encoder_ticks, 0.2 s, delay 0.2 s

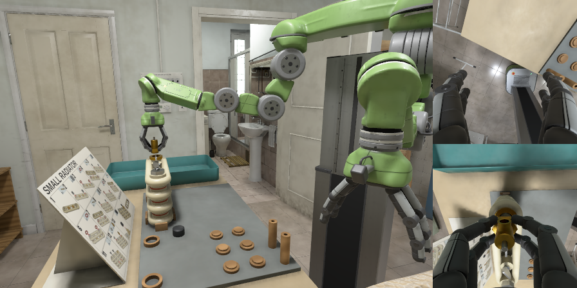R joints 43 21 68 19 127 139 -71, 471 -560 228, 0 0 -100, -90 43 0, 21, tips 19 -19 145, 18 18 145, -18 18 145, -18 -18 146. L joints 8 -25 90 54 74 -164 156, 461 251 210, 0 0 -100, 0 -100 0, 126, tips 18 74 147, 18 -74 147, -18 -74 147, -18 74 147. Torso joints 837. Base. Camera 925 391 458, -62 -75 -21, -77 64 -2
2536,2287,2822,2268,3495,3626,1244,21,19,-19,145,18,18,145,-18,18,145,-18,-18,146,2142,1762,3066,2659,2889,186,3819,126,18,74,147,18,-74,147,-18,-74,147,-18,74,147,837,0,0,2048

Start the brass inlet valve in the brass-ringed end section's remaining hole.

2536,2275,2801,2289,3511,3603,1260,6,18,-5,140,19,-2,137,-17,0,138,-17,2,138,2142,1762,3066,2660,2889,186,3818,126,18,74,147,18,-74,147,-18,-74,147,-18,74,147,837,0,0,2048
